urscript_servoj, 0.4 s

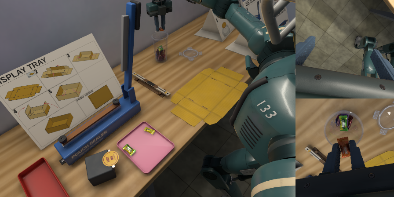R joints 105 59 -87 58 -91 108 -129, 504 -511 195, -1 1 -100, -79 -61 0, 19. L joints 1 105 9 113 108 -94 24, 349 423 169, 0 0 -100, 0 -100 0, 110. Torso joints 314. Base. Camera 244 371 630, 28 -65 -71, -95 -30 -9
servoj([1.8316, 1.0362, -1.5247, 1.0141, -1.5936, 1.8763, -2.2461]) # right
rq_move(210) # right
servoj([0.0240, 1.8279, 0.1566, 1.9662, 1.8781, -1.6339, 0.4215]) # left
rq_move(0) # left
set_torso([0.314])
set_base([0.000, 0.000, 0.0000])

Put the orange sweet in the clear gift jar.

servoj([1.8280, 1.0023, -1.5312, 0.9263, -1.6195, 1.8541, -2.3011]) # right
rq_move(233) # right
